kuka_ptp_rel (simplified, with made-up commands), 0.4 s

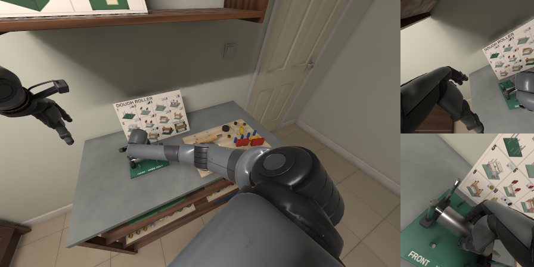R joints 45 17 -48 56 23 -67 60, 682 -126 44, -21 4 -98, 93 -29 -21, 37, tips 17 20 124, 26 74 125, 6 73 125, -14 43 57. L joints 92 57 -67 92 -107 79 -124, 605 58 430, 0 0 -100, -100 0 0, 96, tips 17 13 122, 29 -106 123, 6 -107 125, -18 -107 121. Torso joints 757. Base. Head -41 45. Camera 112 -54 714, 53 -46 -71, -66 -75 0

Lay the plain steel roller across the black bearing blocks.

R: PTP_REL {A1 -0.17, A2 0.02, A3 -0.04, A4 0.12, A5 -0.10, A6 0.04, A7 0.09}
R: GRIP(39.5)
R: SET_thumb({thumb_x -3.1, thumb_y -32.0, thumb_z 9.0})
R: SET_index({index_x 1.1, index_y 17.6, index_z 4.2})
R: SET_middle({middle_x 0.0, middle_y 17.1, middle_z 5.4})
L: PTP_REL {A1 0.00, A2 -0.04, A3 -0.01, A4 -0.06, A5 0.00, A6 -0.01, A7 -0.03}
